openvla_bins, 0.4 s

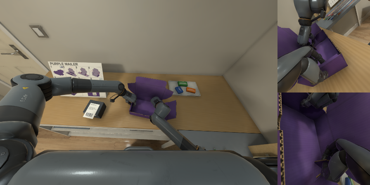R 143 104 759, 32 38 87, -43 -76 49, 0, tips 14 37 108, 24 50 109, 6 45 63, -14 43 56. L -53 97 745, 4 58 81, -98 -12 14, 0, tips 15 -37 122, 24 -56 123, 6 -45 62, -14 -43 56. Base. Head 0 55. Camera 712, 0 -58 -82

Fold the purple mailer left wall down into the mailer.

128 128 128 128 128 128 1 128 128 128 128 128 128 128 128 128 128 128 128 129 132 134 129 127 129 1 128 128 128 128 127 128 128 128 128 128 128 128 128 128 128 128 128
